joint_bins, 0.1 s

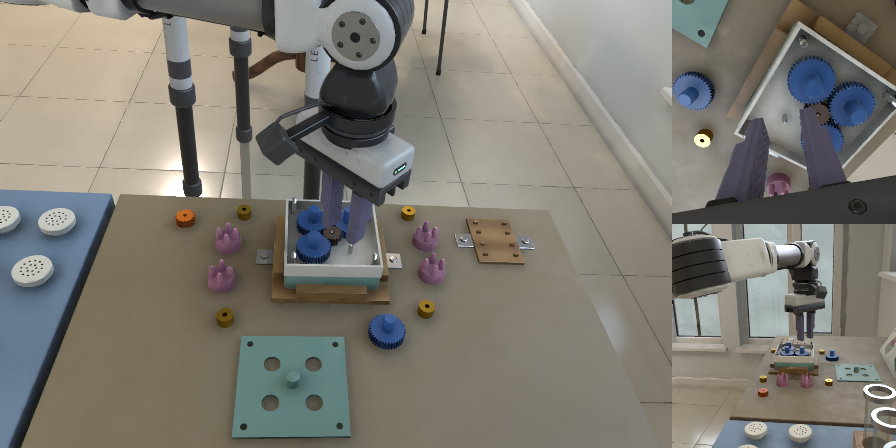R joints 4 103 -87 96 -77 91 -64, 612 372 92, 0 1 -100, -39 -92 -1, 25. Torso joints 514. Base. Camera 1017 473 489, -70 -19 -69, -34 94 8

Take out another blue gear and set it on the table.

135 126 131 139 128 129 131 57 128 128 128 128
